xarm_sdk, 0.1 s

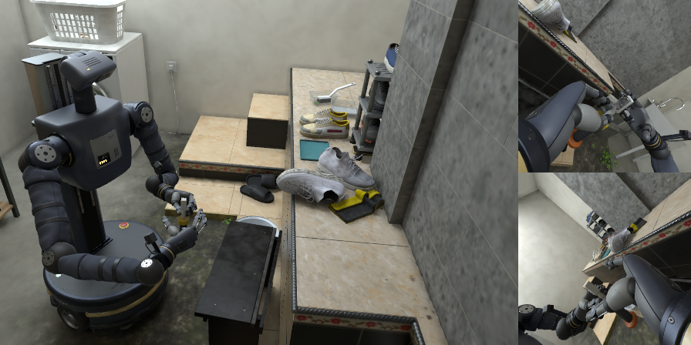R 540 -104 780, -65 76 3, 76 64 9, 96, tips 17 -11 123, 24 105 124, 7 106 126, -10 40 67, -22 39 63. L 497 -44 741, 61 -79 -3, -80 -61 1, 5, tips 17 -36 125, 26 -57 125, 10 -57 126, -10 -43 56, -22 -42 51. Base. Camera 1162 -878 1564, -36 77 -53, 89 46 6
right.set_servo_cartesian([539.9, -104.3, 779.9, 74.2, -84.4, -123.7])
right.set_gripper_position(850)
right.move_thumb(17.0, -11.3, 123.4)
right.move_index(23.7, 105.4, 124.4)
right.move_middle(6.6, 106.2, 125.5)
right.move_ring(-10.2, 40.5, 66.9)
right.move_little(-22.1, 39.4, 62.8)
left.set_servo_cartesian([497.1, -44.5, 740.7, 169.1, -88.1, -41.8])
left.set_gripper_position(48)
left.move_thumb(17.4, -36.2, 124.7)
left.move_index(26.0, -56.8, 125.0)
left.move_middle(9.7, -56.6, 125.7)
left.move_ring(-9.7, -43.2, 55.7)
left.move_little(-22.0, -41.7, 50.8)
base.move(0.0, 0.0, 0.0)

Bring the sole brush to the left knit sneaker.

right.set_servo_cartesian([539.8, -103.3, 779.9, 74.1, -84.3, -123.7])
right.move_thumb(14.9, -7.7, 123.4)
right.move_index(23.6, 100.2, 124.8)
right.move_middle(6.3, 102.3, 125.3)
right.move_ring(-10.3, 40.4, 66.7)
right.move_little(-20.8, 39.1, 59.9)
left.set_servo_cartesian([497.0, -44.4, 741.0, 168.7, -88.2, -41.4])
left.set_gripper_position(0)
left.move_thumb(22.3, -77.0, 101.6)
left.move_index(19.5, -36.0, 115.4)
left.move_middle(4.6, -38.9, 116.0)
left.move_ring(-9.9, -42.6, 55.8)
left.move_little(-21.5, -41.3, 51.7)
